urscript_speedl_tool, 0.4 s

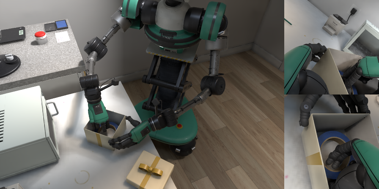R -177 787 631, -12 96 27, 38 29 -88, 31, tips 15 24 124, 24 69 125, 7 69 125, -10 40 66, -21 39 59. L -101 755 568, -87 33 36, 38 0 92, 96, tips 16 22 117, 22 -117 118, 4 -116 120, -12 -113 118, -28 -108 100. Camera 827, 0 70 72, 100 0 0

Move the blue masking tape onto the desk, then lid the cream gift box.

speedl(in_tool([-0.001, 0.007, 0.024, 0.00, 0.00, 0.00]), a=5) # right
rq_move(173) # right
set_thumb([0.000, 0.000, 0.000]) # right
set_index([0.000, 0.000, 0.000]) # right
set_middle([0.000, 0.000, 0.000]) # right
set_ring([0.000, 0.000, 0.000]) # right
set_little([0.000, 0.000, 0.000]) # right
speedl(in_tool([0.000, 0.000, 0.000, 0.00, 0.00, 0.00]), a=5) # left
rq_move(0) # left
set_thumb([0.000, 0.000, 0.000]) # left
set_index([0.000, 0.000, 0.000]) # left
set_middle([0.000, 0.000, 0.000]) # left
set_ring([0.000, 0.000, 0.000]) # left
set_little([0.000, 0.000, 0.000]) # left
